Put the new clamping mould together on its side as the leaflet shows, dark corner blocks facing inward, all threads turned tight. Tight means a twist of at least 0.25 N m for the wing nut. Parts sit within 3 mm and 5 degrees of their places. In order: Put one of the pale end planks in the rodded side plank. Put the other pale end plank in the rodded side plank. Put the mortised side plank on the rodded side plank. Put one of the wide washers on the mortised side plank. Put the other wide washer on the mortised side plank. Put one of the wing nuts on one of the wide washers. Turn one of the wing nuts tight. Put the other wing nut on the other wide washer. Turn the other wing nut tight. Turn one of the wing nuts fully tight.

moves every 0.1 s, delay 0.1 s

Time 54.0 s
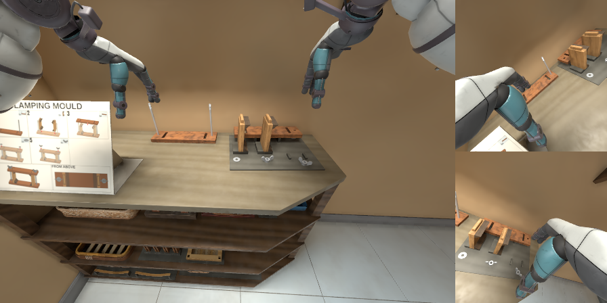C536 R561530364500600500525500597119t521486652i530630654m506630655e637521272 L434537365500600500474500404119t522514652i530370654m506370654e346548290

hold
L502502502500497500500t500497501i500503501m500503500
L504505505500494500500t500492502i500505501
L509511509500488500500t500499500i500501500m500501500
L513516513500482500500t500496501i500503501m500503500
L518521518500475500500t500502499i500499500m500501500e522508527
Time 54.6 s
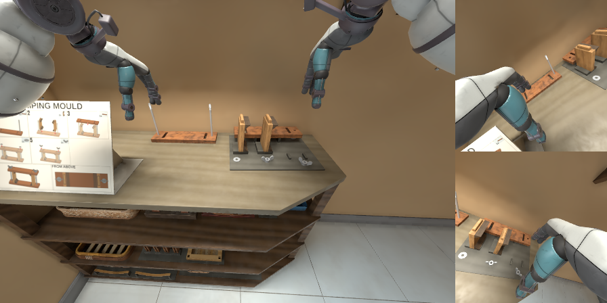C536 R561530364500600500525500597119t521486652i530630654m506630655e637521272 L436540367500600500486500401116t522509653i530374654m506372654e348549293

L521525523500470500500t500501500e525499530
L524528526500468501500e528489532
L524529527501467501500e529482531
L523531529501467501500e531482531
L521534532501468501500e534482531
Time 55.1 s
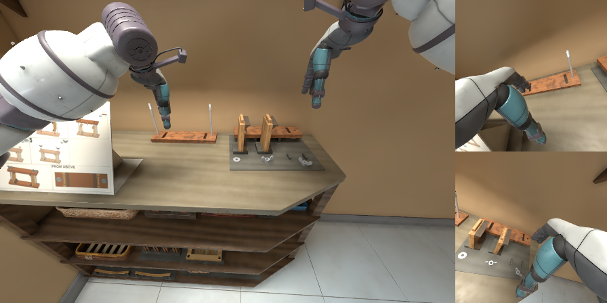C536 R561530364500600500525500597119t521486652i530630654m506630655e637521272 L447554379501600499539499408116t522511653i530373655m506373654e361547308

L519536534500473501500e530479526
L515536535501481500500e524477519
L510536537501491500500e516481512
L505538539501499500500e514495510
L502535538501504500500e510505507
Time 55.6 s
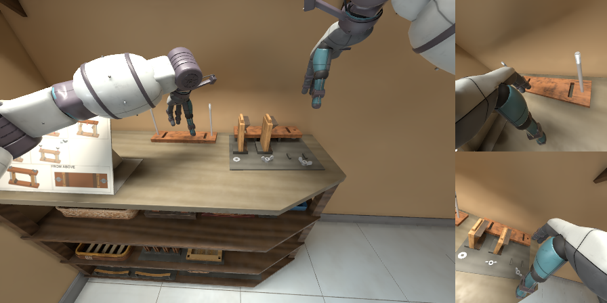C536 R561530364500600500525500597119t521486652i530630654m506630655e637521272 L455572397500600499568499427116t522510653i530373655m506373654e374537320

L500532533501506500500e506510504
L499523525501506500500
L499514516501505499500
L499508508
hold
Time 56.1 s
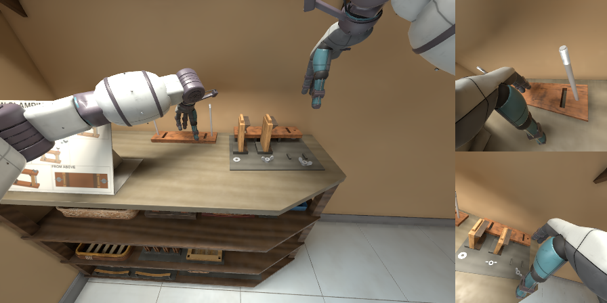C536 R561530364500600500525500597119t521486652i530630654m506630655e637521272 L455585411500600499561499421116t522510653i530373655m506373654e378540322

L500501501
hold
hold
L501501500
L503508500
L505515501501501500500
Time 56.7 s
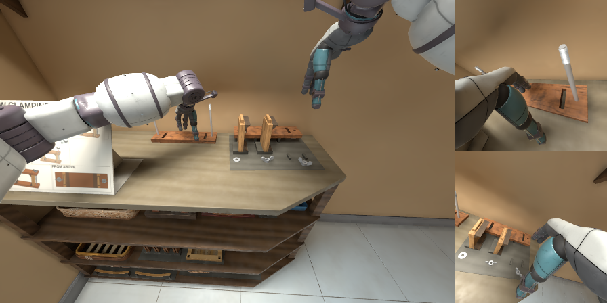C536 R561530364500600500525500597119t521486652i530630654m506630655e637521272 L455586411500600500561500421116t522510653i530373655m506373654e378541322

L504518501
L503516500
L501512498
L500509495
L499505490e495499497
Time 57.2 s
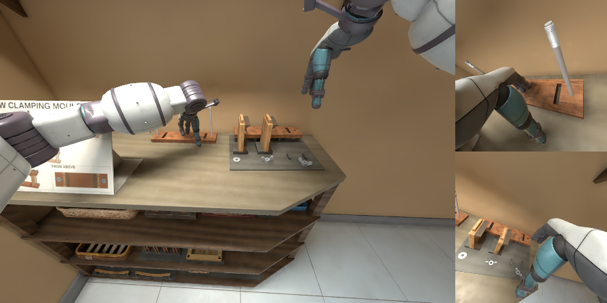C536 R561530364500600500525500597119t521486652i530630654m506630655e637521272 L457593411500600501561500420116t522510653i530373655m506373654e378545322

L499503486e494499496
L498503483499500500500m499503501e491499494
L498502483m499504501
L499502483m499505501
L500500484
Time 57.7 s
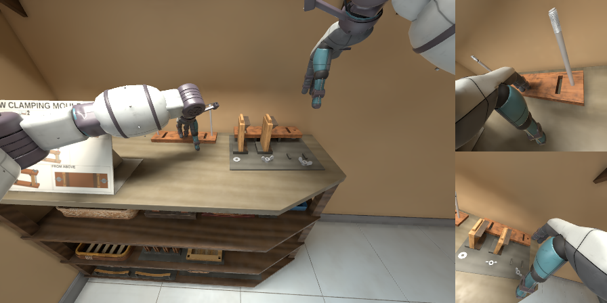C536 R561530364500600500525500597119t521486652i530630654m506630655e637521272 L456593404499600502560502420118t522510653i530373655m507370654e375544320

L499492490m499506501
L499484496m499505501
L499478500m499500500
L500479500m500498500
L500486500
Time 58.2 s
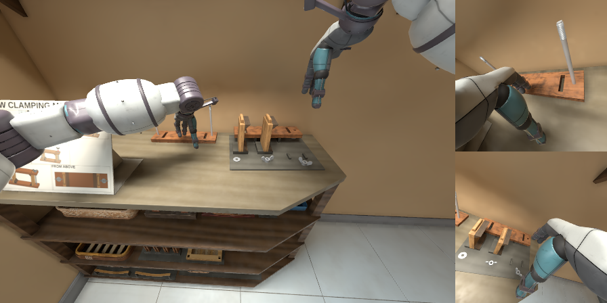C536 R561530364500600500525500597119t521486652i530630654m506630655e637521272 L456587400500600501560501420115t522510653i530373655m505375655e373543319

Le500495500
L500501500
hold
hold
R500499500 L500500500
R500496500e498505504
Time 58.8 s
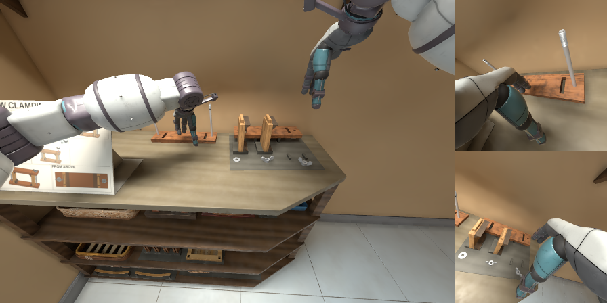C536 R561530364500600500525500597119t521486652i530630654m506630655e637521272 L456585400500600500560500420116t522510653i530373655m505374655e373541319

R500494500e495512508 L500501500e500501500
R500493500e496507506 Le500491498
R499488500e496497503 Le500484497
R500489498e496497503 Le501491498
R500488499e496497503 Le500493498
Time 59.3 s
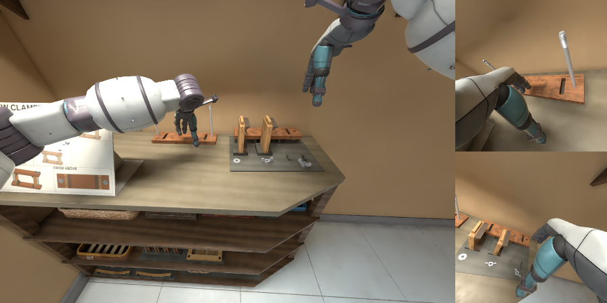C536 R561529365500600500525500597119t521486652i530630654m506630655e636526274 L456587401500600500560500420116t522510653i530373655m505374655e374541319

R500485501e496494503 Le500490498
R500484501e495493503 Le500490498
R500481500e495491503 L500500500e501488498
R499480499e495489503 Le501488498
R500480499e494490503 L500501500e501489498
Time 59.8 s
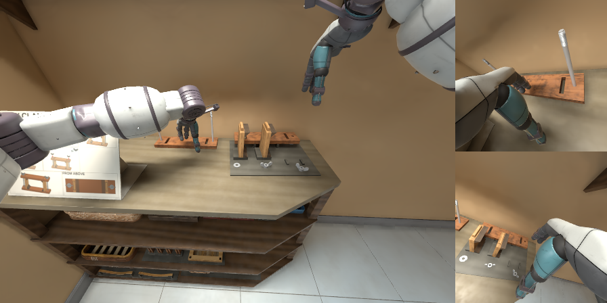C536 R562529367500600500525500597119t521486652i530630654m506630655e634531278 L457596403500600500560500420116t522510653i530373655m505374655e374544320

R500478501e494488503 Le501488498
R500477501e494486502 Le501487498
R500477500e495485502 Le501487498
R500478500e495486502 Le501487498
R500480500e495487501 L500501499e502488498
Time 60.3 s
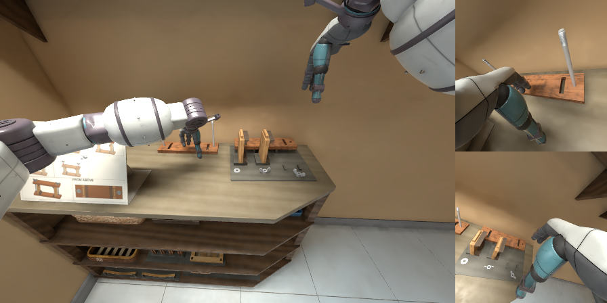C536 R563527369500600500525500597119t521486652i530630654m506630655e632534282 L458606405500600500560500420116t522510653i530373655m505374655e376548322

R500479500e496485500 Le502486498
R500478500e496483500 Le502485498
R500480499e496485500 Le502486498
R499480499e495485500 Le503487498
R499479500501500500500e495484499 Le503484498
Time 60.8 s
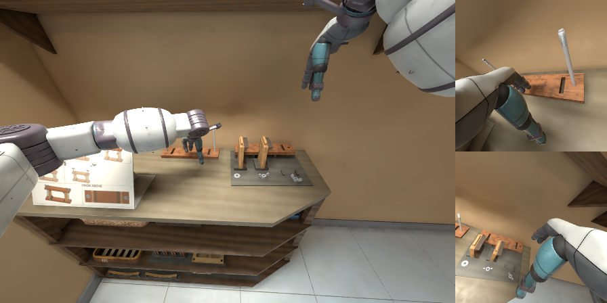C536 R563527372500600500525500597119t521486652i530630654m506630655e630537285 L458618408500600500560500420116t522510653i530373655m505374655e377552324

R500479501e495483499 Le504483498
R501480500e495483498 Le504484498
R501482500e495483498 Le505484498
R500483500e495484497 Le505483498
R499486500e495486497 L500500500e505484497
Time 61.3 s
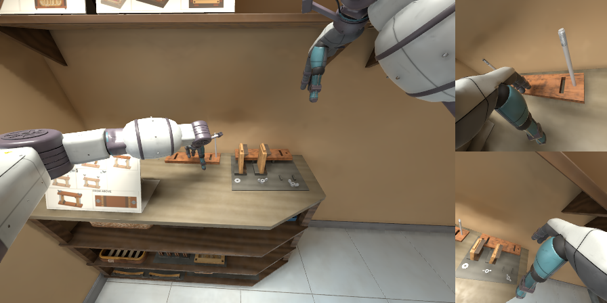C536 R564529376500600501525500597119t521486652i530630654m506630655e629542288 L459631412500600500560500420116t522510653i530373655m505374655e381557326

R499487500e495489498 L500499500e504487497
R500490500e494492499 Le503489498
R500493501e495496500 Le503492499
R500493501e495497501 L500498501
R501495501499500500500e494500502
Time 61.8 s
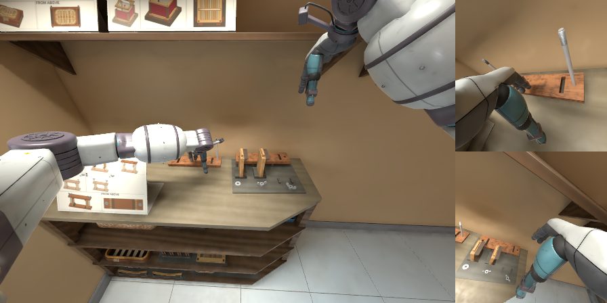C536 R565533380500600500525500597119t521486652i530630654m506630655e627546292 L461640416500600500560500420116t522510653i530373655m505374655e384560330

R501498500e495503502
R500499500e496503502
hold
L500498500
hold
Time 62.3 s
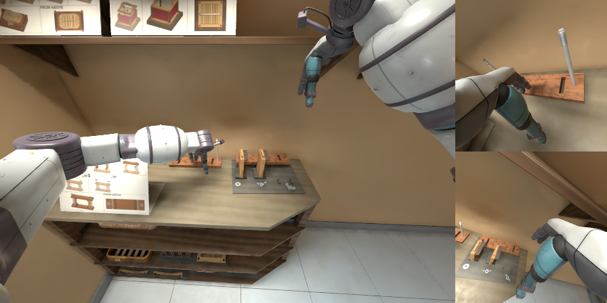C536 R566535382499600499525501597119t521486652i530630654m506630655e626550293 L461642417500600500560500420116t522510653i530373655m505374655e385561330

hold
Li500497499m500513500
Lm500516501
Lm499513502
Lm499516499
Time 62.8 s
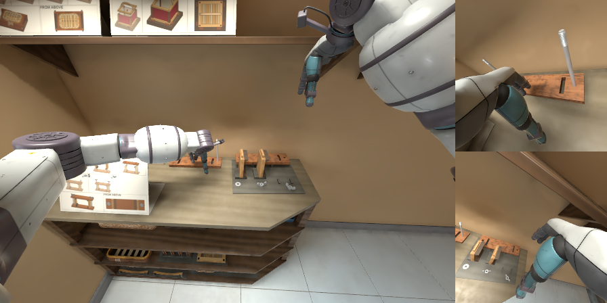C536 R566535382500600500525501597119t521486652i530630654m506630655e626550293 L461642417500600500560500420111t522510653i530371654m505387656e385560330

Lm500516498
Lm502516498
Lm502515496
Lm501515496
Lm500514495
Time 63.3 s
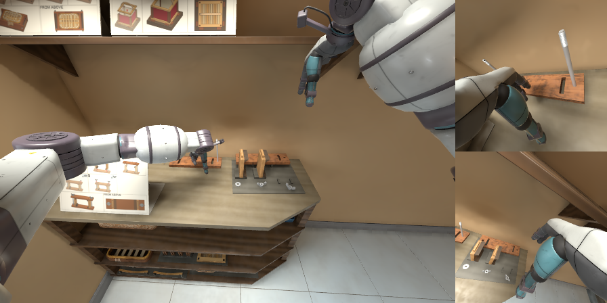C536 R566535382500600500525501597119t521486652i530630654m506630655e626550293 L461642417500600500560500420098t522510653i530371654m506412652e385560330

Lm500514494
Lm500513493
Lm500513493
L500500501m501512492
L499501508500501500500m501512492
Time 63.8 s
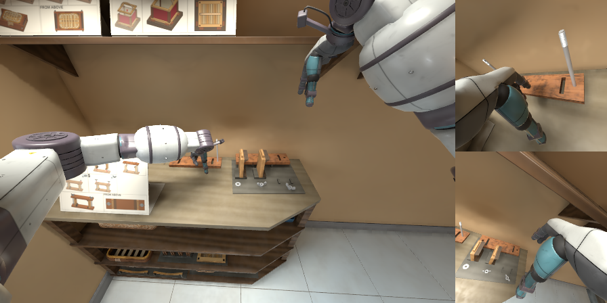C536 R566535382500600500525501597119t521486652i530630654m506630655e626550293 L461642417500600500560500420087t522510653i530371654m506434642e385560330

L498504517500503500500m500511491
L496506526500505500500m500510491
L495507532500506500500m499510490
L495507534500506500500m500509490
L495507533500506500500m500508489e512501506
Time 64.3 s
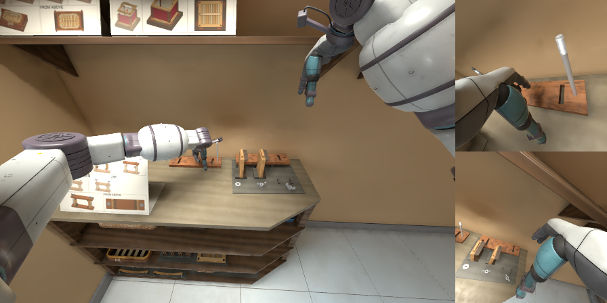C536 R566535382500600500525500597119t521486652i530630654m506630655e626550293 L459644429500600499555500416078t522510653i530371654m507452627e388562332

L496505526501505499500m501508489e509500505
L498502518m501507489
L498502509501501500500m500506489
L500500504501501500500m500505490
Lm500502492
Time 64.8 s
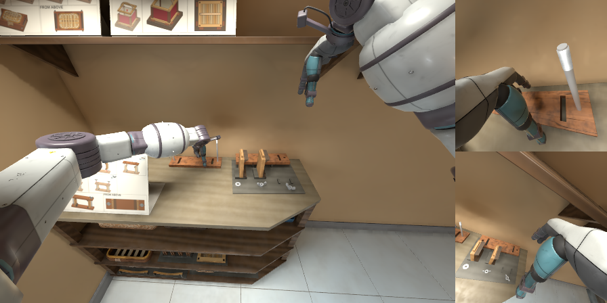C536 R566535382500600500525500597119t521486652i530630654m506630655e626550293 L457647439500600499550500413073t522510653i530371654m507463609e392563334

R500500500 Lm500500494
Lm500499495
Lm500499495
Lm500499495
Lm500498496
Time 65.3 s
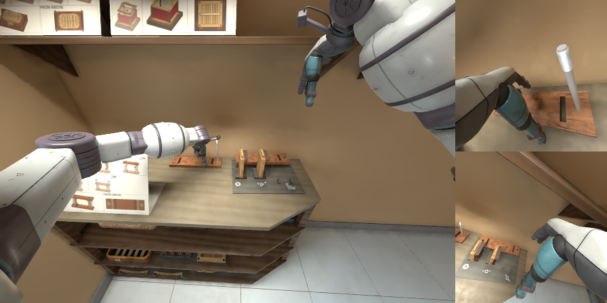C536 R566535382500600500525500597119t521486652i530630654m506630655e626550293 L458647439500600500549500413072t522510653i530371654m508464598e392563334

L500501500m500498496
L499506500m500498496
L499512500m500498496
L500515500m500498496
L500514499m500497496
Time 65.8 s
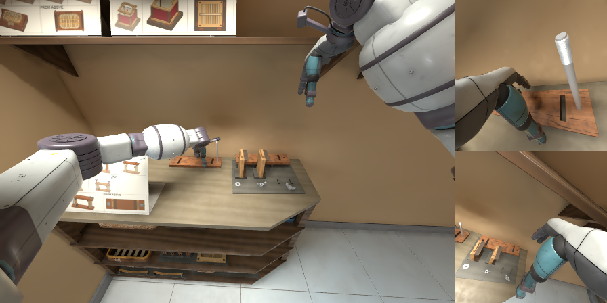C536 R566535382500600500525500597119t521486652i530630654m506630655e626550293 L457650439500600500549500413074t522510653i530371654m508460592e393564334

L500510494m500497497
L499504488m500497497
L499500485m500497497
L499500484i498507502m500497496e490496496
L499500483i497507502m500497496
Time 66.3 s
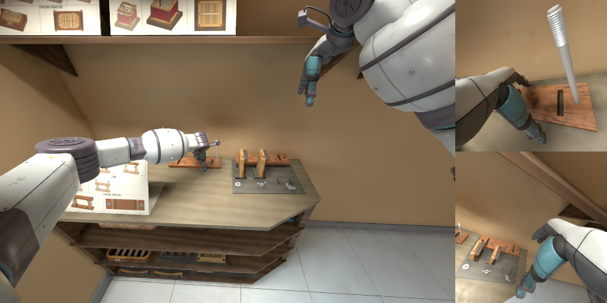C536 R566535382500600500525501597119t521486652i530630654m506630655e626550293 L457653435500600501549500413079t522510653i531366652m508455586e391566333

L499500483i496507502m500497497
L499499485i496507502m500497497
L499496488i496507502m500497498
L499487493
L500479498i500507502
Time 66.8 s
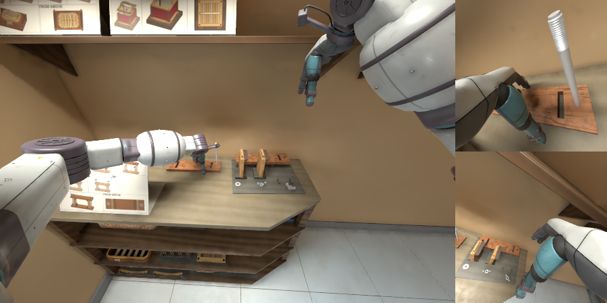C536 R566534381500600500525501597119t521486652i530630654m506630655e626549293 L457652428500600500549500413079t522510653i528371654m507450581e386564330

L500477501i503507503
L500481501i503499500e499489501
L499489501i502494498
L500495501i501493498
hold
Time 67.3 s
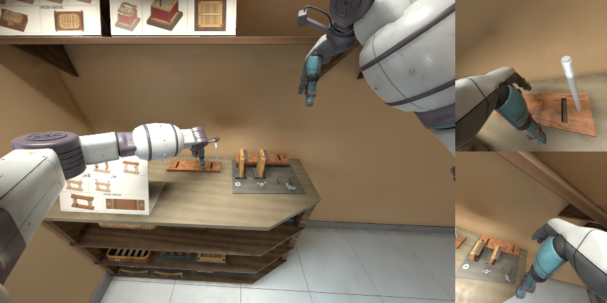C536 R566534382500600500525500597119t521486652i530630654m506630655e626550293 L457643428500600500549500413076t522510653i530377656m507450580e384560330

L500500500i500495498
R501499499 L501499500t500491501i500507501m500501522
R507500497500501500500e509493493 L506494498t500495500i500504500m499465565
R516500493500503500500e519486484 L514486497500501500500t500501500i500497499m498432570
R527499488500505500500e528480474 L525475496500502501500t500507499m499432543
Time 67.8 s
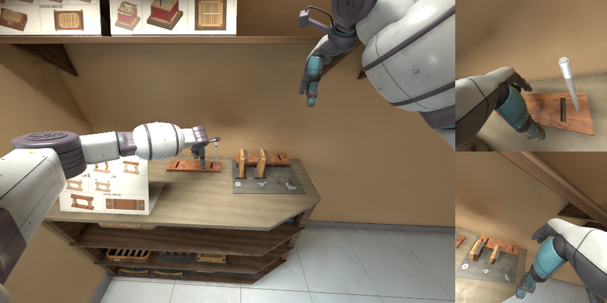C536 R568535381500600499526501597119t521486652i530630654m506630655e627548292 L459642427500600500549500413074t522504654i530382657m507437631e385560330

R536498483501506500500e534477466 L535466496500503501500m499460509
R542500480500506500500e537473458 L543461496500505500500m500481499
R543501478500506501500e534478458 L546460498499506500500
R539498479500506501500e527488464 L549458500500507500500
R533501481500506501500e520500472 L550463499500509500500
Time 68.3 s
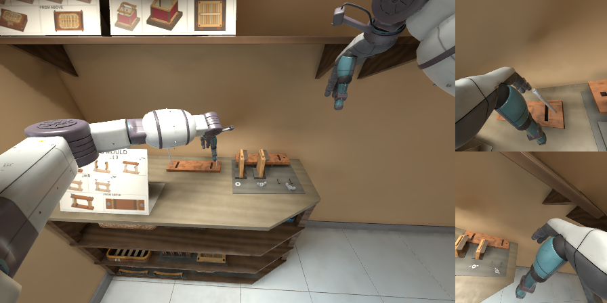C536 R586534372500600500536500593119t521486652i530630654m506630655e643537275 L478623426500600500542500409114t522511653i530377656m506374654e392554336

R524500487500505500500 L551464498500510500500
R515499491 L553465496500510500500
R507501496 L555473491499511500500e532488512
L557477490500512500500e532488511
L559483487500512500500e533491510
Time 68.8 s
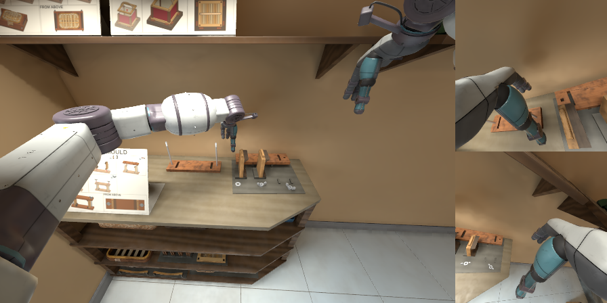C536 R596534366500600500541500591119t521486652i530630654m506630655e650537265 L506606424500600500525500403115t522511653i530377656m506374654e408547342

R500501500500501500500 L560492484500512499500e534497509
L561499484500511499500e537500508
R500499500500500500500 L559506485500510499500e539503507
L553512488500508500500e538507506
L545512491500506500500e534507504
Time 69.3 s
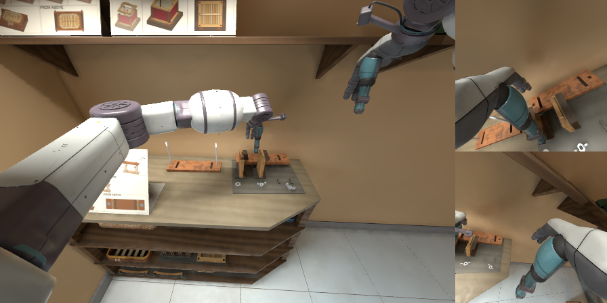C536 R596534366500600500541500591119t521486652i530630654m506630655e650537266 L536605416500600500505500400115t522511653i530377656m506374654e427545347

L532510495500504499500e526506503
L520505497
L508503498
hold
hold
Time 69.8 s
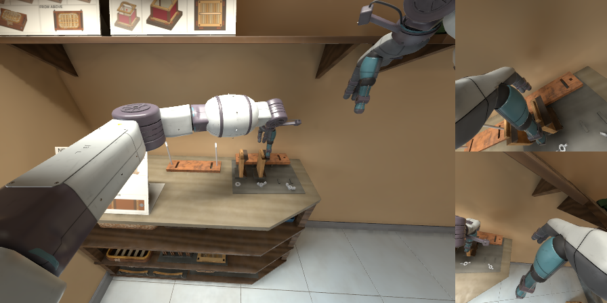C536 R596534366500600500541500591119t521486652i530630654m506630655e650537266 L549608414500600500500500400115t522511653i530377656m506374654e439548348

L500501500
hold
hold
hold
hold
L501505500500501501500t500497501m500502501
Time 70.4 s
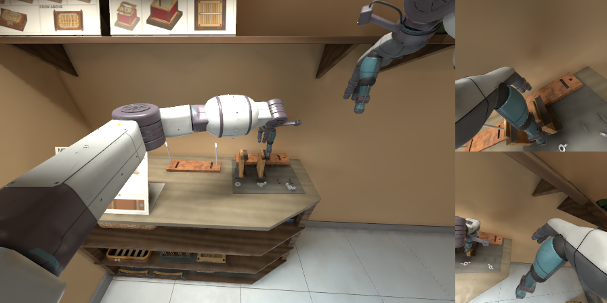C536 R596534366500600500541500591119t521486652i530630654m506630655e650537266 L549608414500600500500500400115t522511653i530377656m506374654e439548348

L502511500t500494500i500500499m500506500
L503518500t500491500i500503499m500509500
L503521500t499490500i500505499m500510500
L502521500t499490500i500504498m500510500
L500519500t500490500i500505499m500511500e501507500
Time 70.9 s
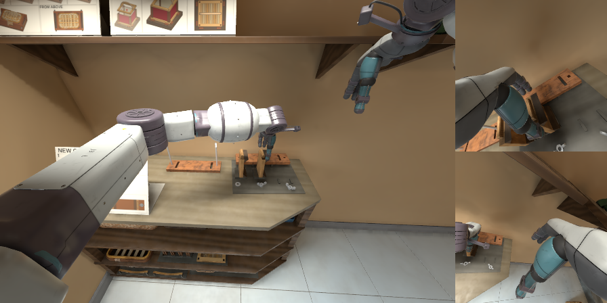C536 R596534366500600500541500591119t521486652i530630654m506630655e650537266 L550616414500600500500500400095t521500653i530383655m506384655e440551348

L500513500t500491500i500507500m500505500
L500507499t500501500i500510500m499500500
Lt500495500i500502500m500502500
L500503499t501482500i500507501m500507500
R500501500 Lt501470498i500514500m501511499
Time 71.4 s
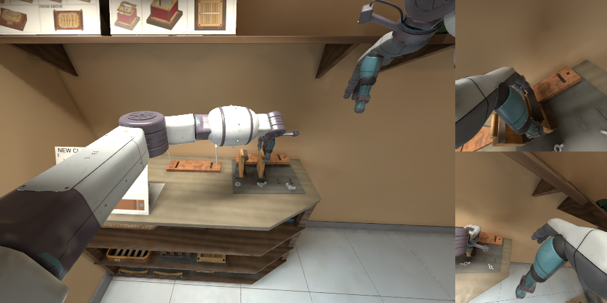C536 R596534366500600500541500591119t521486652i530630654m506630655e650537266 L550620413500600500500500400086t521495653i530389655m506388654e440553348

L500501500t501468498i500518500m500513499
Lt501468497i500520500m500515499
hold
L500499501
L500491500
L500479500
L499460500e497479501
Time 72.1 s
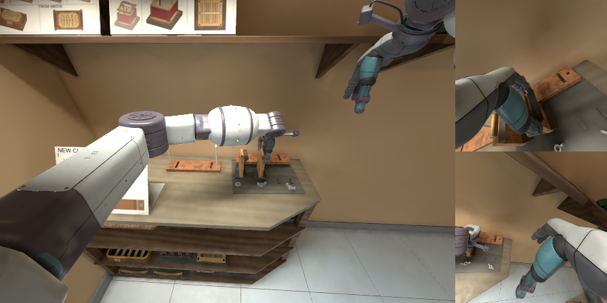C536 R596534366500600500541500591119t521486652i530630654m506630655e650537265 L550619413499600500500500400083t521493653i530390655m506388655e440553348

L496447499e495472500
L492439497e491469500
L487438495e487469499
L479442494500501500500e480472498
L473442494e475472496
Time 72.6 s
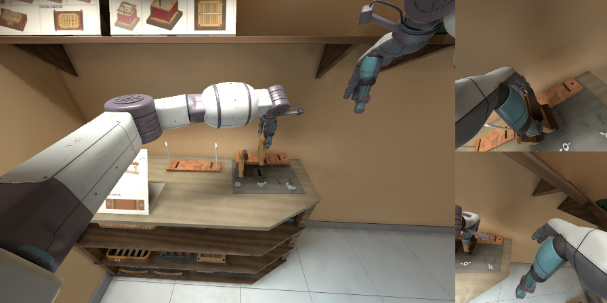C536 R596534366500600500541500591119t521486652i530630654m506630655e650537266 L547594412500600500500500400083t521493653i530390655m506389655e436540348

L463449493e465475493
L455457491
L446468491
L440480492e446493485
L437494495499501501500e443500482
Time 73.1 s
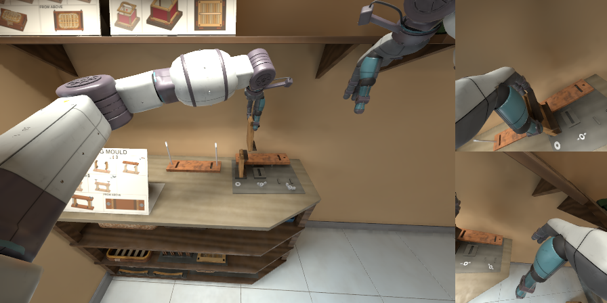C536 R596534366500600500541500591119t521486652i530630654m506630655e650537266 L527569409500600501499501400083t522493653i530390655m506389655e417530344

L436502498e445504480
L437512501e446511478
L439517504e450512477
L441523506e454514476
L442525509e457514475
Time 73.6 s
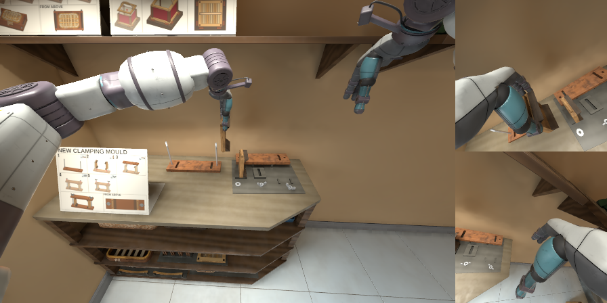C536 R596534366500600500541500591119t521486652i530630654m506630655e650537266 L495572408500600501498501400083t521493653i530390655m506389655e389533334

L444526512499501500500e461514475
L444528514e464514475
L445528516e468513476
L446527518e473511478
L447528520e476511479
